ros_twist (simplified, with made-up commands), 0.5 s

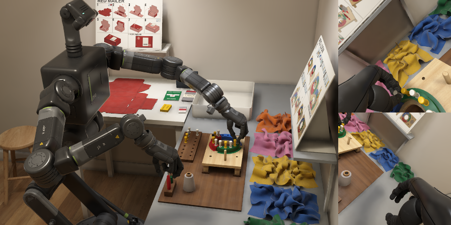R 455 -351 210, 0 0 -100, 98 18 0, 30, tips 15 24 124, 23 69 126, 6 69 125, -10 40 66, -21 39 59. L 653 87 110, 4 2 -100, -99 13 -4, 2, tips 16 -39 124, 24 -55 125, 6 -57 125, -10 -43 56, -22 -42 51. Base. Camera 767 -1459 1039, -23 86 -46, 97 23 -5

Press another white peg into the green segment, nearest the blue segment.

right_twist: {linear: {x: 0.002, y: 0.000, z: -0.001}, angular: {x: 0.00, y: 0.00, z: 0.00}}
right_gripper: {position: 0.029}
right_thumb: {thumb_x: 0.000, thumb_y: 0.000, thumb_z: 0.000}
right_index: {index_x: 0.000, index_y: 0.000, index_z: 0.000}
right_middle: {middle_x: 0.000, middle_y: 0.000, middle_z: 0.000}
right_ring: {ring_x: 0.000, ring_y: 0.000, ring_z: 0.000}
right_little: {little_x: 0.000, little_y: 0.000, little_z: 0.000}
left_twist: {linear: {x: 0.003, y: -0.001, z: 0.010}, angular: {x: 0.00, y: 0.00, z: 0.00}}
left_gripper: {position: 0.008}
left_thumb: {thumb_x: -0.001, thumb_y: 0.037, thumb_z: 0.012}
left_index: {index_x: 0.004, index_y: -0.022, index_z: 0.006}
left_middle: {middle_x: 0.001, middle_y: -0.025, middle_z: 0.007}
left_ring: {ring_x: 0.000, ring_y: 0.000, ring_z: 0.000}
left_little: {little_x: 0.000, little_y: 0.000, little_z: 0.000}
cmd_vel: {linear: {x: 0.000, y: 0.000}, angular: {z: 0.000}}
